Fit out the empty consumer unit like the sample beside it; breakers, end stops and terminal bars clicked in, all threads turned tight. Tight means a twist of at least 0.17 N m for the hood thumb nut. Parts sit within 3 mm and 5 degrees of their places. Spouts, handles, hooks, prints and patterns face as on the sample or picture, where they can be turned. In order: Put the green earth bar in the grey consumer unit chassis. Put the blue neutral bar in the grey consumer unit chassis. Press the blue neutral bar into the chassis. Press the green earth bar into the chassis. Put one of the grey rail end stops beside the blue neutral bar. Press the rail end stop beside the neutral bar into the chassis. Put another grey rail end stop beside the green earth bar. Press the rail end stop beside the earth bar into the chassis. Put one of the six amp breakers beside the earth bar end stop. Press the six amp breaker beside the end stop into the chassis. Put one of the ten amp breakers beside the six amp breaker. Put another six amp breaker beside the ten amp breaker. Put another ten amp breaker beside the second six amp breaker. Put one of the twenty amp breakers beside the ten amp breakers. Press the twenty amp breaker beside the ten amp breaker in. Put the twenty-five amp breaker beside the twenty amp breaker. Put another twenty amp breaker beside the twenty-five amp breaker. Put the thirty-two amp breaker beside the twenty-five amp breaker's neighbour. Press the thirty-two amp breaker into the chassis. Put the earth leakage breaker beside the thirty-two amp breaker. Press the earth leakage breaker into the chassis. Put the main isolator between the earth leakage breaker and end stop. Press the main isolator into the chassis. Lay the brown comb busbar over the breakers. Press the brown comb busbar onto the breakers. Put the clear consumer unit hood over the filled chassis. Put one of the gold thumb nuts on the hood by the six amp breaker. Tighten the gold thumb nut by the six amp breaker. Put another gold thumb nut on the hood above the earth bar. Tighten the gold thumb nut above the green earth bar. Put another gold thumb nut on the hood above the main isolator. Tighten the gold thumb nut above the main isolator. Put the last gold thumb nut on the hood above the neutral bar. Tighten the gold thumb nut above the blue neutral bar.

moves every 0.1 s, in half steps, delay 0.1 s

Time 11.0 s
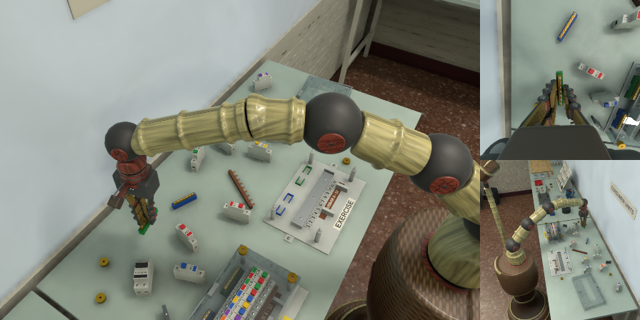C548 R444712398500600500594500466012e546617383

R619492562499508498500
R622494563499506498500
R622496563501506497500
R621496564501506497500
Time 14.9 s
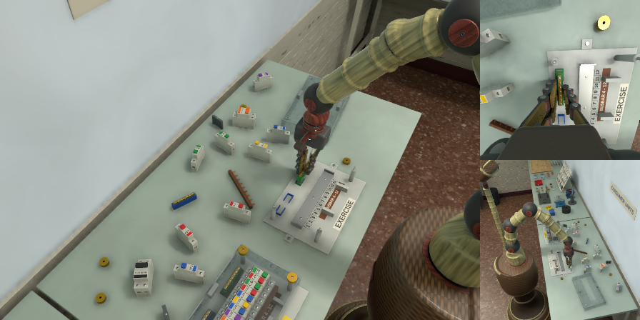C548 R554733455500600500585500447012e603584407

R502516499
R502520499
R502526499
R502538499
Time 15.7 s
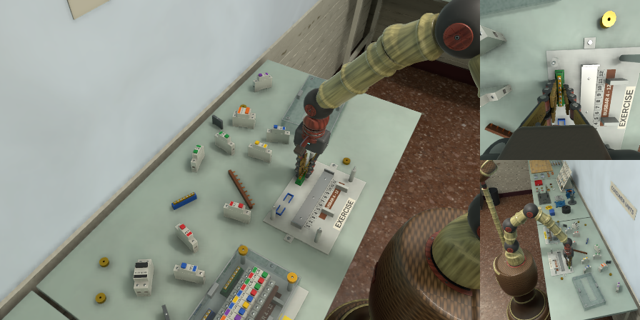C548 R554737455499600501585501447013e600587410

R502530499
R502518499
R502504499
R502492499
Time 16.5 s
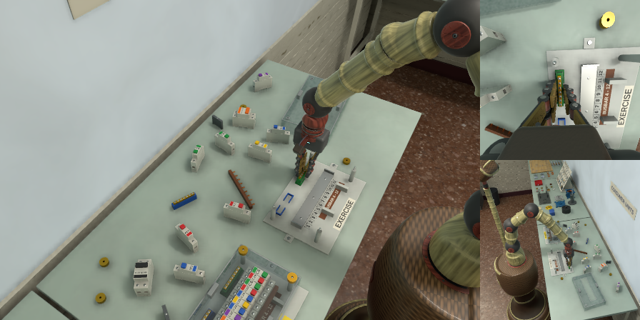C548 R554736455500600500585500447012e601586409

R501492497
hold
hold
hold
R502486499
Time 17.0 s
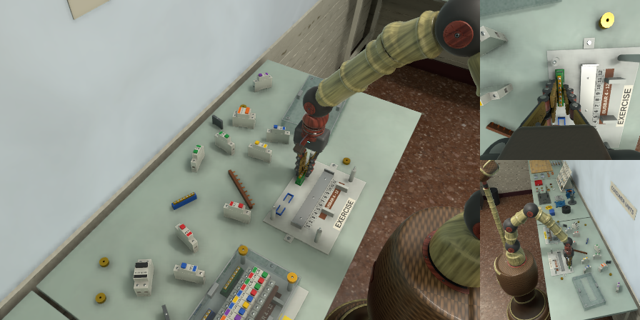C548 R554735455500600500585500447012e601585408

R502474499
R503466498
R503466498
R502472499
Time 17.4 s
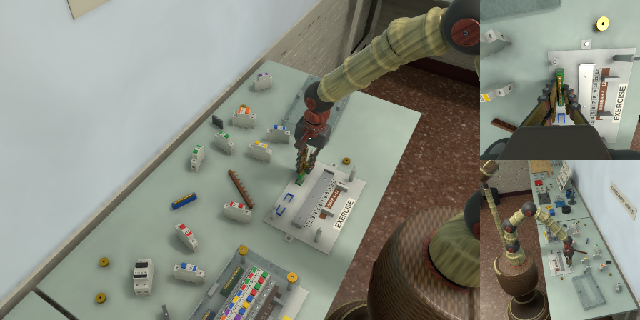C548 R554730455500600500585500447012e603583406

R501484497
R501494497
hold
hold
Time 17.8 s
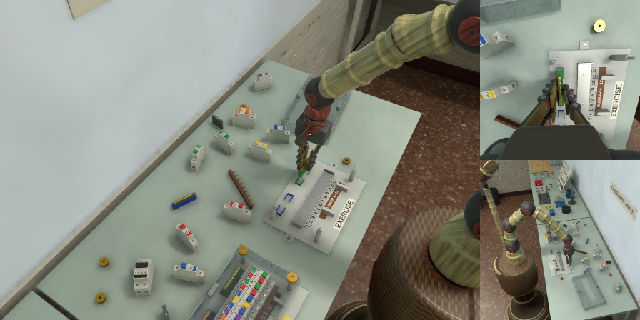C548 R554728455500600500585500447012e605582405

R502496499
R502498499
R502512499
R502526499
R502530499
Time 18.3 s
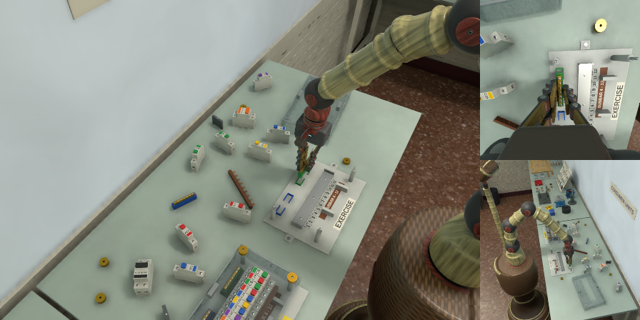C548 R554730455500600500585500447012e604582406

R502526499
R503520498
R502518496
R501522497
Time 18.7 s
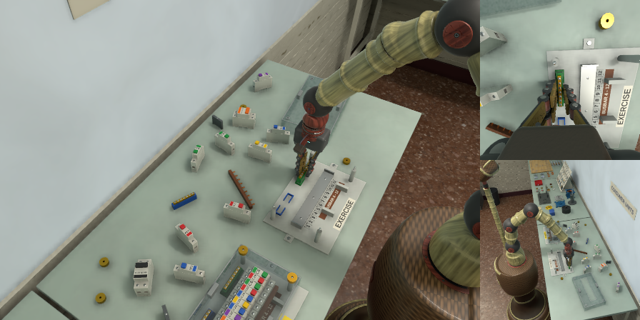C548 R554736455500600500585500447012e601585408

R502528499
R502538499
R502548499
R502550499499502498500
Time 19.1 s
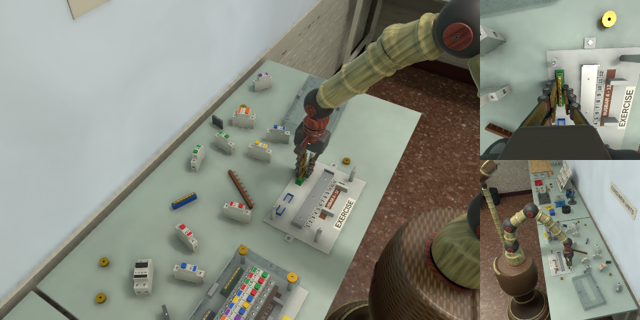C548 R554737455499600501585501447012e600587410

hold
hold
R502534499
R502518499
R502504499
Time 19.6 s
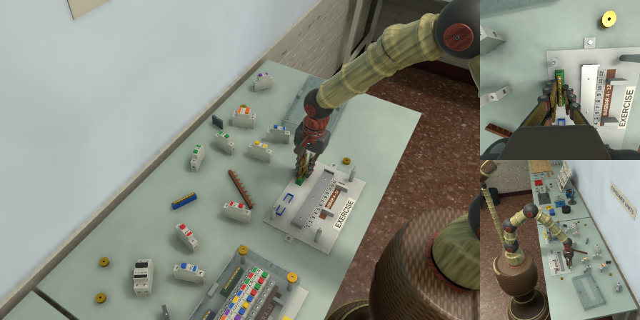C548 R554737455499600500585501447012e600587410

R502494499
R502490499
hold
hold
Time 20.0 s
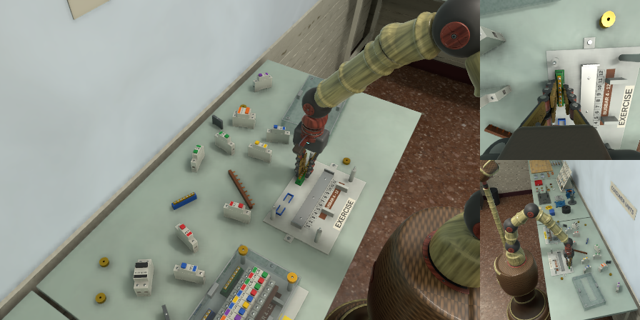C548 R554736455501600500585499447012e601586409

hold
hold
hold
R501484497
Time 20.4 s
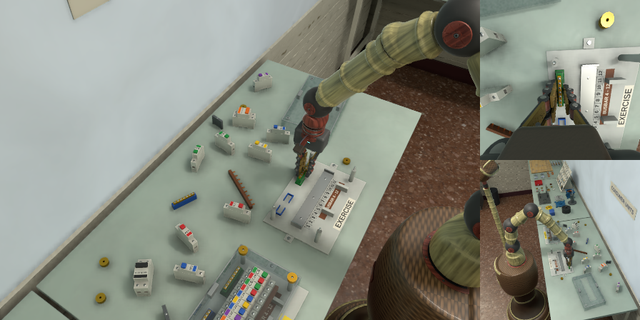C548 R554736455500600500584500446012e601586409

R501472497
R502464499
R503466498
R502472499
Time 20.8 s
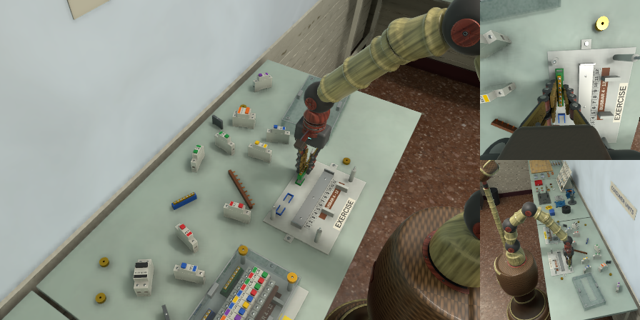C548 R554731455500600500584500446012e603583406

R501482497
hold
hold
R502498499
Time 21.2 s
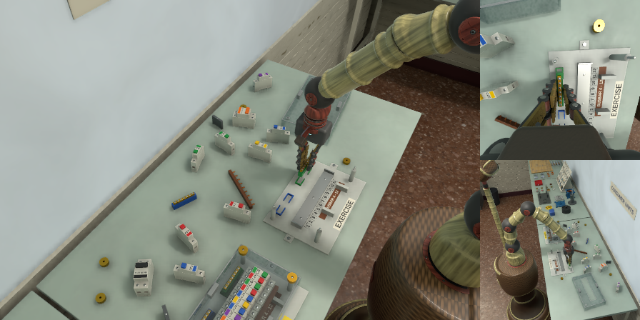C548 R554728455500600500584500446012e605582405

hold
R502500499
R502512499
R502524499
R502530499
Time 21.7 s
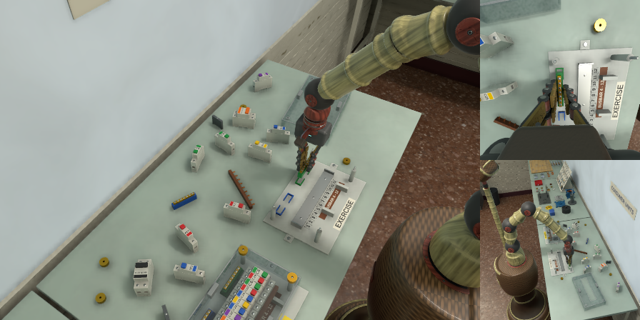C548 R554730455500600500584500446012e604582406

R502526499
R502522499
R502518496
R502522499
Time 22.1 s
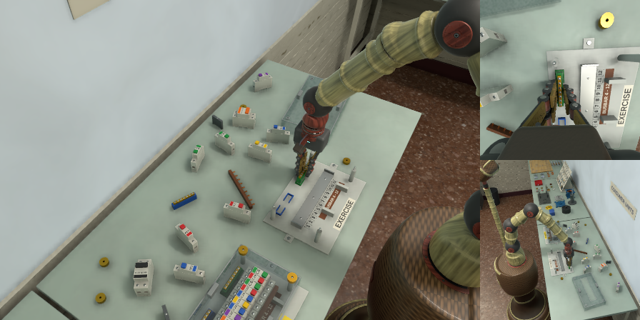C548 R554736455500600500584500446012e601585408

R502528499
R502540499
R502548499
R502552499
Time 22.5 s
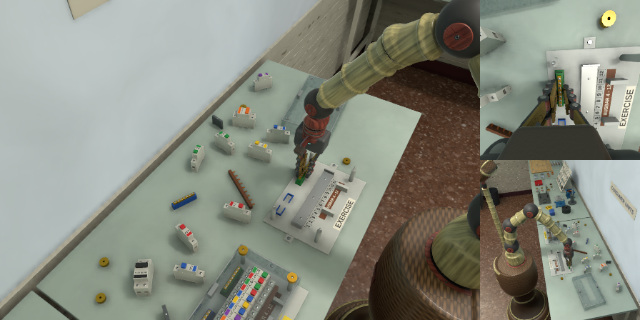C548 R554737455499600500584501446012e600587410

hold
hold
R502536499
R502520499
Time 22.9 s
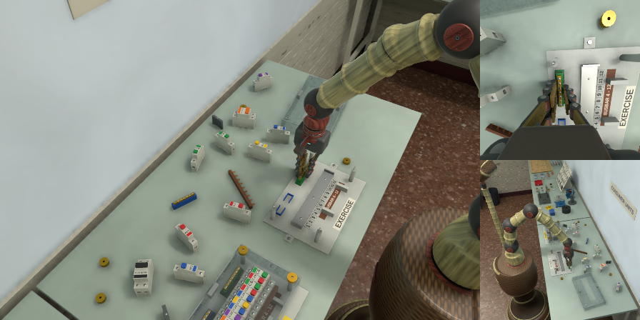C548 R554737455499600500584501446012e600587410

R502506499
R502494499
R502492499
hold
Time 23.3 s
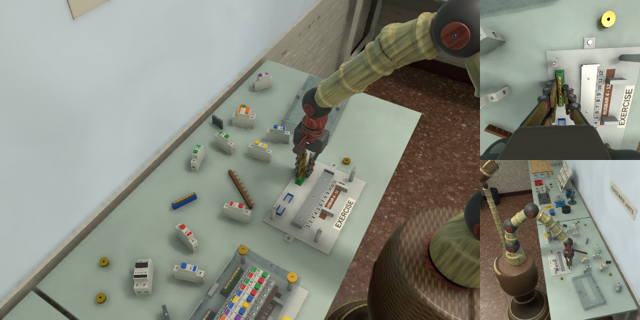C548 R554737455501600499585499447012e601586409

hold
R502498499501500502515
R502500499
hold
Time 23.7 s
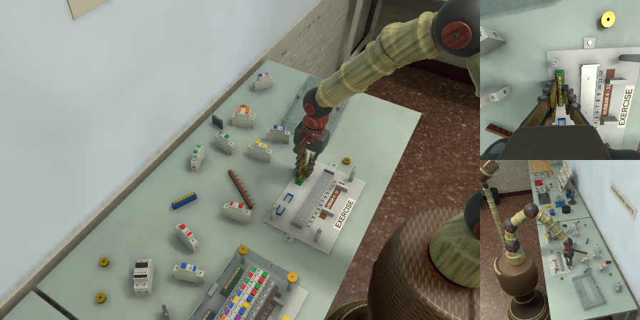C548 R554736455500600500585500447012e601586409

hold
hold
hold
hold
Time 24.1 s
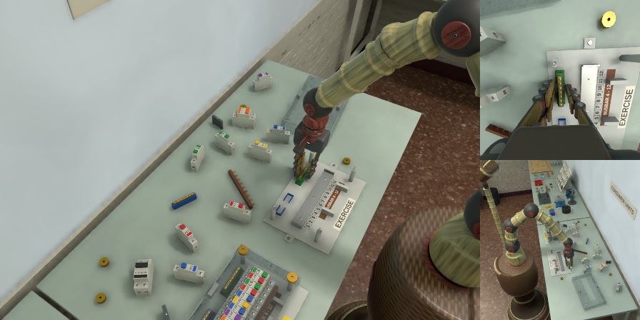C548 R554737455500600500585500447028e601586409

hold
R502480496
R501458497
R502428499
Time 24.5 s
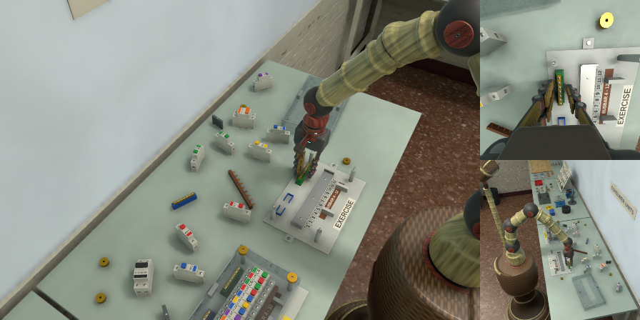C548 R554734455500600500585500447028e602585408

R499406498500500500504
R483400494500502500500
R460414486499504498500
R424446477499510498500
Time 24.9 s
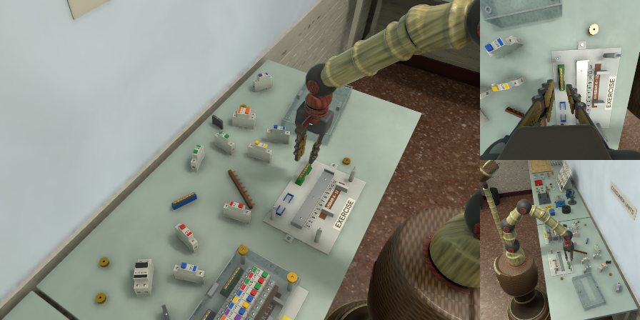C548 R552715454499600501584501446028e609578400

R394478469500514500500
R378496465500516500500
R375498464498518501500
R377498463498518501500
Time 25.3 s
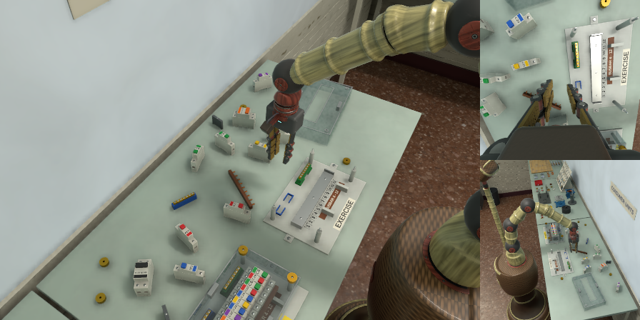C548 R528711448501600501578500437032e600580399

R377498463499516503500
R377498463499516503500
R377498463499518503500
R375498464499518503500
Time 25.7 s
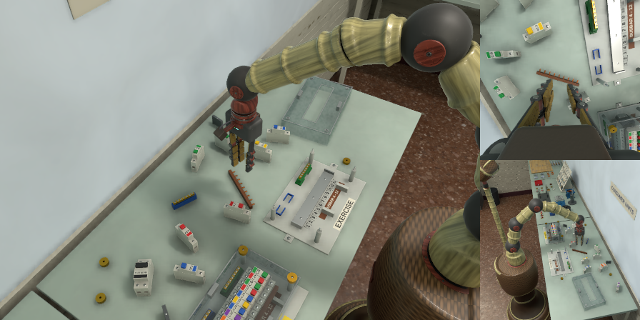C548 R502711441501600500569499428032e584587400

R375498464499516503500
R378500465499516503500
R386502467500516504500
R406510474500514504500
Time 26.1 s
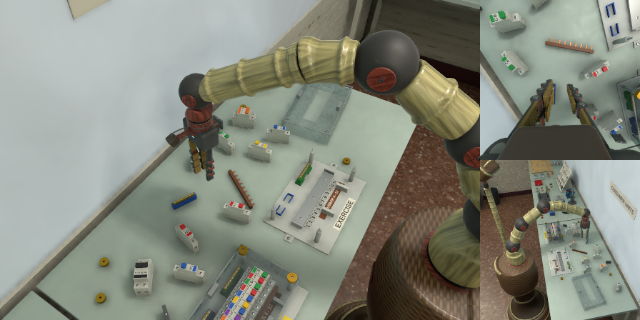C548 R475711433501600500560499420032e567598399

R431522480499512503500
R461542488
R481556495
R496562500
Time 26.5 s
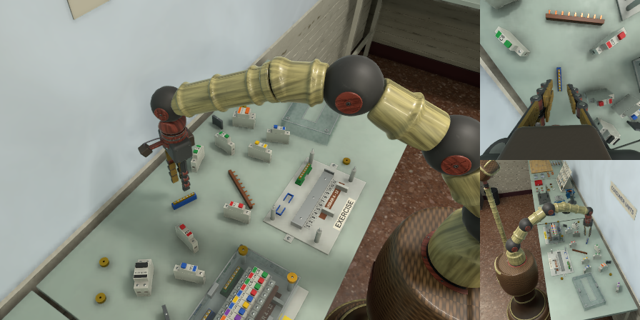C548 R461718429501600500554499416032e555610398

R501556502
R503538501
R503520501
hold
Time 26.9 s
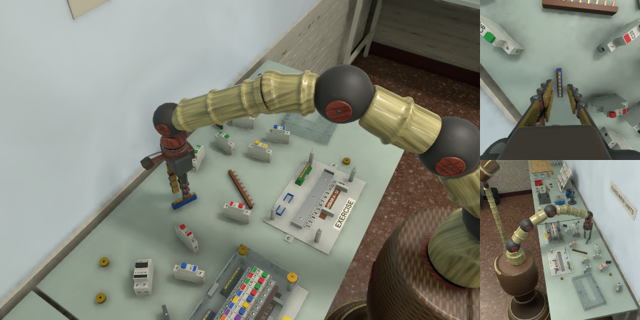C548 R460728429500600500554500416032e552616399

R505500501
hold
hold
hold
hold
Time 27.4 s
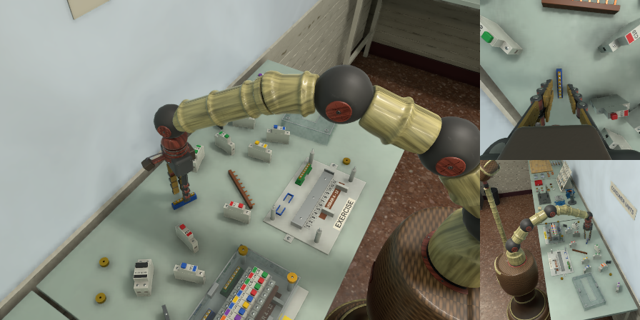C548 R461729429500600500554500416032e552616399

hold
R504496502
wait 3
R504506502
R505516501
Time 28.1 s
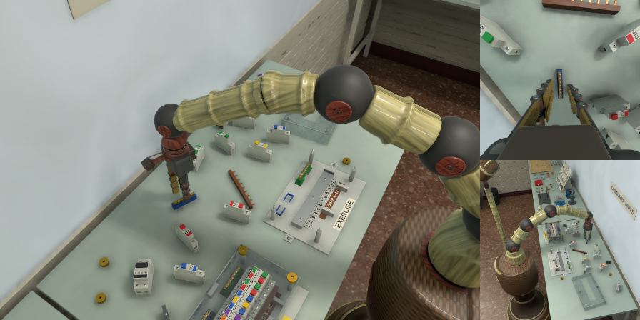C548 R461729429500600500554500416032e552616399

R505524501
R503524501501500502468
R503522501
R503516501500500500500
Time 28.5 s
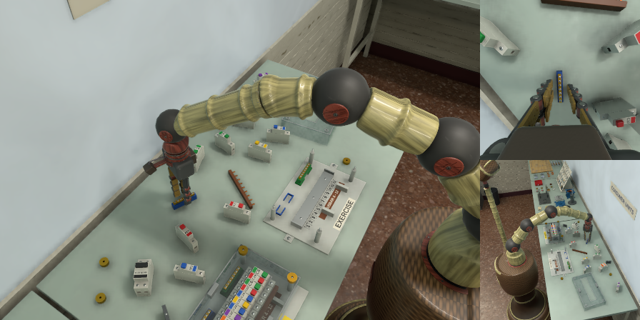C548 R461734430500600500554500416032e551618400

R503506501
hold
hold
hold
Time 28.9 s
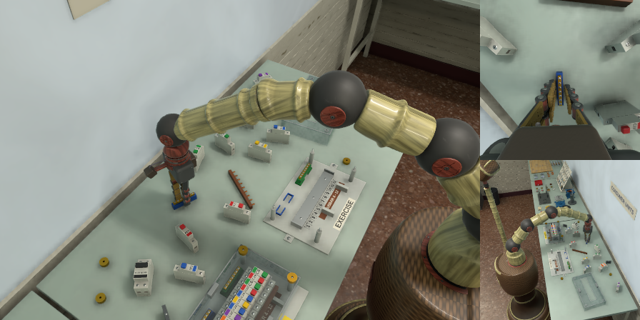C548 R461737430500600500554500416015e550619400

hold
hold
R503480501
R503458501
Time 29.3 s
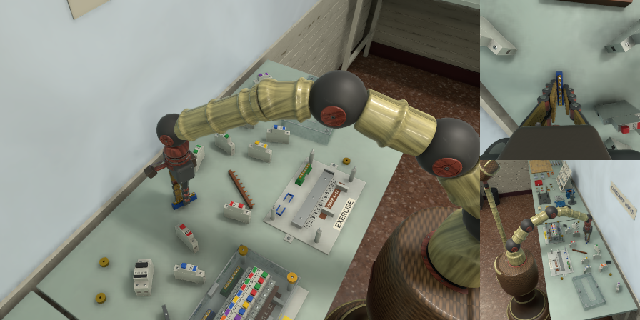C548 R461737430500600500554500416013e550619400

R503426501
R507404500
R514392501
R530398499
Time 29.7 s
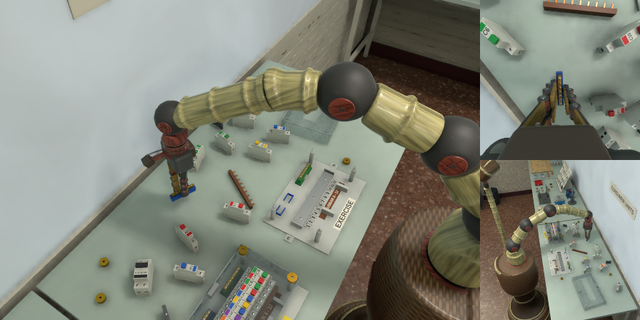C548 R461723430500600500554501416012e554612399

R562432499499490498500
R594464499499482498500
R619488498499478498500
R629492499500478500500
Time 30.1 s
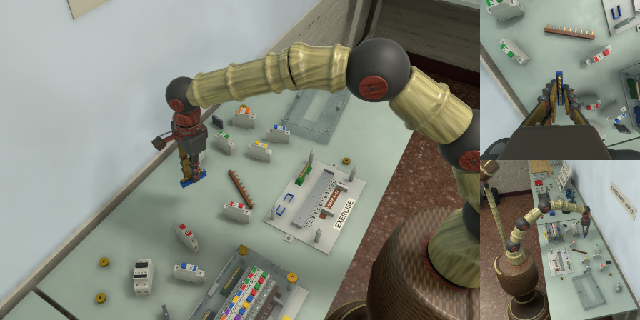C548 R473709429500600500560500420012e566599396

R632498497501478497500
R630498496501480497500
R630498496501480497500
R630498496499478498500
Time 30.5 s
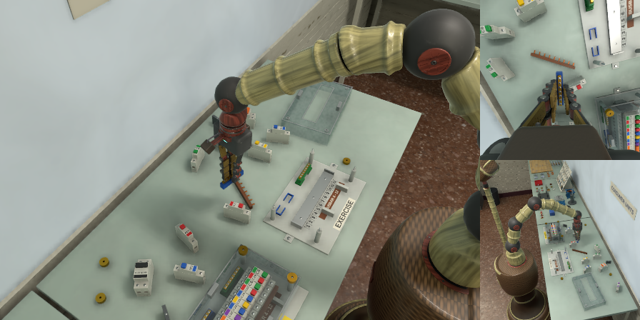C548 R501709428499600501572501430012e585585393

R626498498499478498500
R616500497501480497500
R591514498500484496500
R564530500500490496500
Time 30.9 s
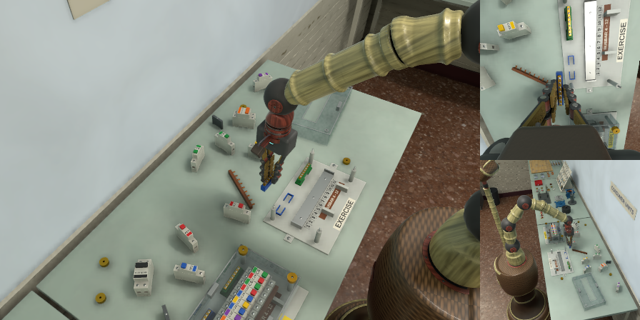C548 R527709427499600500582501443012e603577389

R535548501499494498500
R515558503
R507560500
R504554500
